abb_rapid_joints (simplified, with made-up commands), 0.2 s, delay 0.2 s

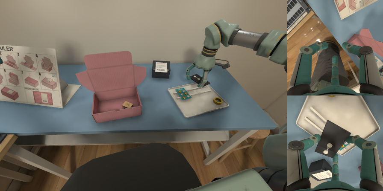R joints 110 59 -112 85 -112 104 67, 514 -433 110, 0 0 -100, -24 97 0, 71, tips 0 -50 147, 34 20 146, -35 22 146. L joints 148 46 -123 98 -95 111 -14, 460 297 344, 17 0 -99, 92 -34 16, 44, tips 0 30 147, 25 -15 147, -26 -15 147. Torso joints 255. Base. Head -15 46. Camera 103 -22 512, 67 -18 -72, -26 -97 0
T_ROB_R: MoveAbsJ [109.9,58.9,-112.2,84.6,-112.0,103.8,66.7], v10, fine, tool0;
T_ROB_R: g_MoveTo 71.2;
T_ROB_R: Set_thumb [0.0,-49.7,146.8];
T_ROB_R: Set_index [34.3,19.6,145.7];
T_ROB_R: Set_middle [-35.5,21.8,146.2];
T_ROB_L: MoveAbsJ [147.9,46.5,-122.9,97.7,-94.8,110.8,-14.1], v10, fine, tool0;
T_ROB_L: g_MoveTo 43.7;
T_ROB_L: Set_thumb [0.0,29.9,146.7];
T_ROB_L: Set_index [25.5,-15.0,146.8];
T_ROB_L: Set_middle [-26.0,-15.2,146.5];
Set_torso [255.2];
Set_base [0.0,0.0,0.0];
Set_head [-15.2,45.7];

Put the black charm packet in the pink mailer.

T_ROB_R: MoveAbsJ [112.3,56.5,-111.0,93.5,-111.5,105.5,63.3], v200, fine, tool0;
T_ROB_R: g_MoveTo 56.0;
T_ROB_R: Set_thumb [0.0,-36.4,144.5];
T_ROB_R: Set_index [34.7,13.2,144.9];
T_ROB_R: Set_middle [-31.6,11.5,144.4];
T_ROB_L: g_MoveTo 44.1;
T_ROB_L: Set_index [26.2,-15.2,146.8];
T_ROB_L: Set_middle [-26.6,-15.1,146.8];
